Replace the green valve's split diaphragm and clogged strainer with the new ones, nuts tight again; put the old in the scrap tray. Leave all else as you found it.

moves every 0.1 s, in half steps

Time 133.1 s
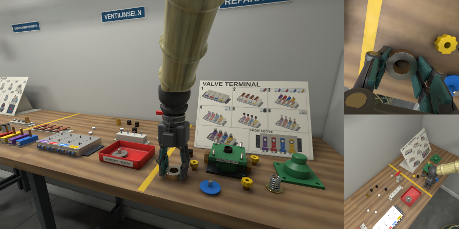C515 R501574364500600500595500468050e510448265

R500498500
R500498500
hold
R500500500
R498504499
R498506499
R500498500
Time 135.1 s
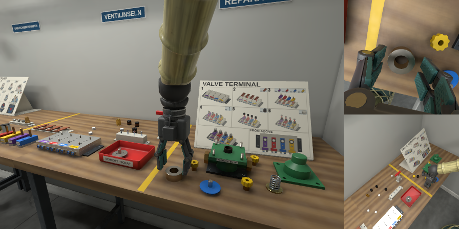C515 R501567364500600500595500468064e510447263

R525422506500500500494
R548416513
R568422516500500500488
R584438521e542510487
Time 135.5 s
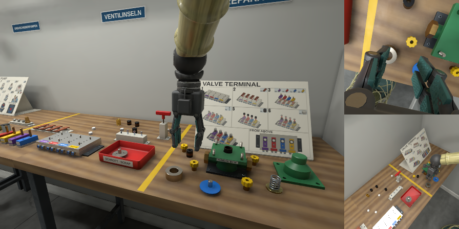C515 R513550367500600500595500468052e513445256

R595458524500500500493e548520499
R601484526e547528510
R602504527500500500496e547534518
R593522522e543536522
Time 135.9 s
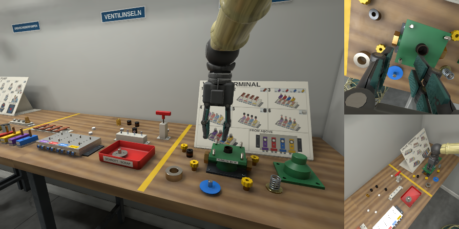C515 R535547372499600500595501468041e524450258

R574532518e534532521
R547540510e524526518
R521544506e514518515
R506538502e506510512
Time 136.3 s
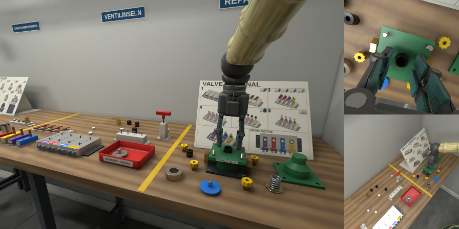C515 R544556374499600500595501468041e530457262

R500528500e502506507
R500516500e500504503
R500508500e500502503
Re499500502
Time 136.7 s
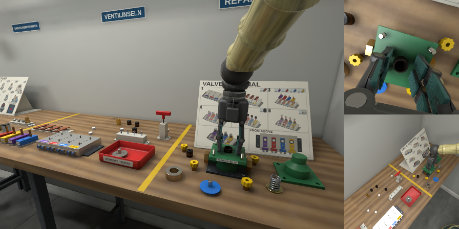C515 R544559374500600500595500468041e531458263

hold
hold
R498500499500500500478
hold
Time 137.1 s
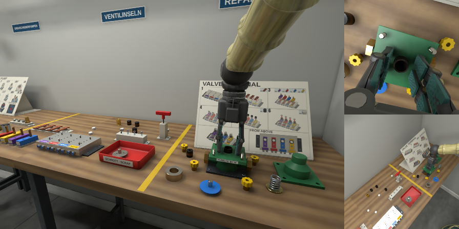C515 R544559374500600500595500468036e531458263

hold
hold
hold
R500484500
R500464500498500499494
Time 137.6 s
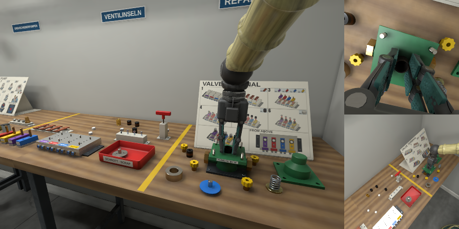C515 R544558374500600500595500468023e530457263

R493444502
R481432506e484482488
R454444511e476482495
R430470517
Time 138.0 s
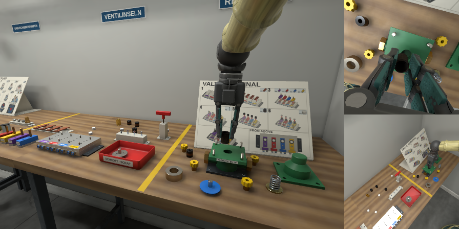C515 R539546375500600500595500468023e526454261

R406498525
R390514527
R384520528
R384520528e446500532
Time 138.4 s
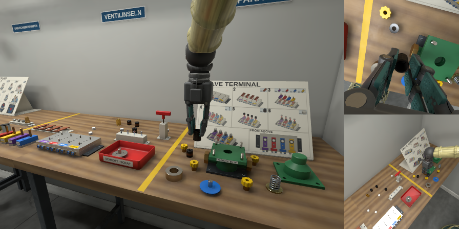C515 R516547381501600499595499468023e514451267

R383522530e446504535
R383522530502500501500e442504537
R383522530e438506536
R381522528e437510538
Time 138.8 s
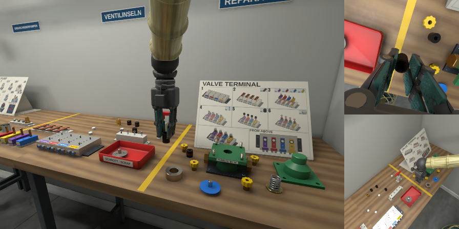C515 R490552388501600500595499468023e501452276

R390520527e439512534
R399518524e444512531
R420512520e456512525
R443508512e470510517
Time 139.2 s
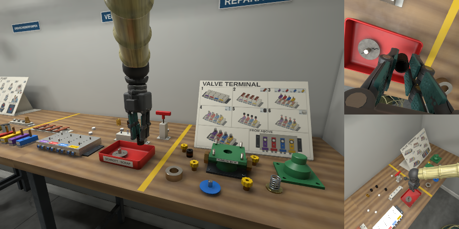C515 R468557393501600500595499468023e488455283

R471506506
R492502501
hold
hold
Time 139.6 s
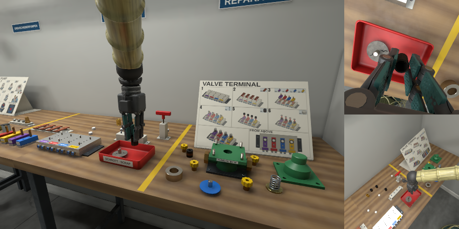C515 R465557394500600500595500468023e486456284

R501518498
R501538498
R501548498
R501544498
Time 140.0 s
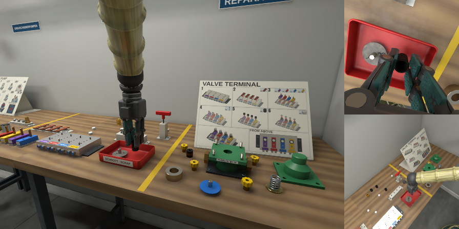C515 R465564394500600500595500468023e486458286

R501530498
R500518500
hold
hold
